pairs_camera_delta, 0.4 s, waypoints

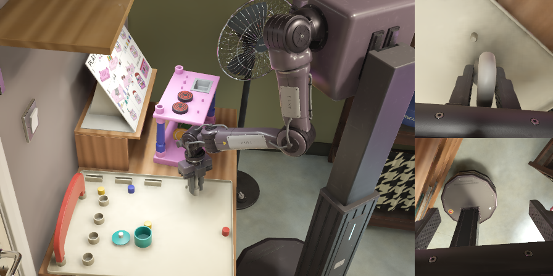R 350 -404 1762, -7 77 63, 85 -29 44, 110. L -40 176 1688, 1 85 53, 85 -29 44, 24. Base. Camera 1995, 7 -77 -63

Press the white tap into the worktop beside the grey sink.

R: position x=+0 y=+0 z=+0 rotation rx=+0.0 ry=+0.0 rz=+0.0 | L: position x=+2 y=-114 z=-54 rotation rx=-1.8 ry=+20.1 rz=+16.8 grip=-11 | base forward=+0 left=+0 turn_left=+0.0
